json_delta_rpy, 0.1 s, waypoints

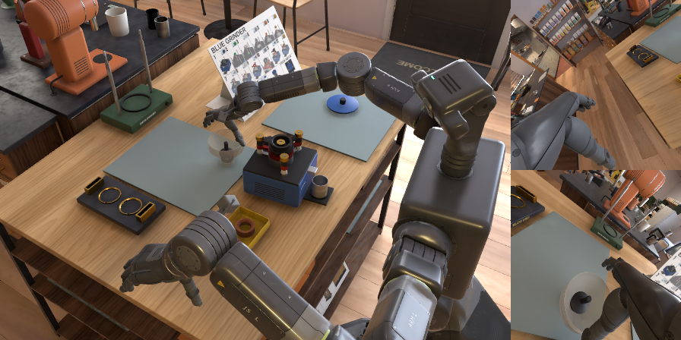R 697 -224 123, 0 0 -100, 97 -25 0, 96, tips 15 -34 108, 21 127 109, 4 128 110, -12 128 107, -30 123 86. L 399 487 408, 0 0 -100, -100 0 0, 96, tips 15 12 123, 21 -106 124, 4 -106 125, -13 -107 122, -28 -104 102. Base. Camera 27 858 1142, 34 -65 -68, -90 -44 -2

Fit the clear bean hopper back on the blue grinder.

{"right": {"position": {"x": 0.0, "y": 0.0, "z": -22.0}, "rotation": {"roll": -0.4, "pitch": 0.0, "yaw": -0.7}, "thumb": {"thumb_x": 0.0, "thumb_y": 3.5, "thumb_z": 2.8}, "index": {"index_x": 0.0, "index_y": -0.7, "index_z": 1.2}, "middle": {"middle_x": 0.0, "middle_y": -0.8, "middle_z": 1.0}, "ring": {"ring_x": 0.1, "ring_y": 0.0, "ring_z": -0.1}, "little": {"little_x": 0.3, "little_y": -0.1, "little_z": 0.1}}, "left": {"position": {"x": 0.1, "y": -0.3, "z": 0.1}, "rotation": {"roll": -0.1, "pitch": 0.1, "yaw": 0.0}}, "base": {"forward": -0.5, "left": 0.2, "turn_left": 0.0}}
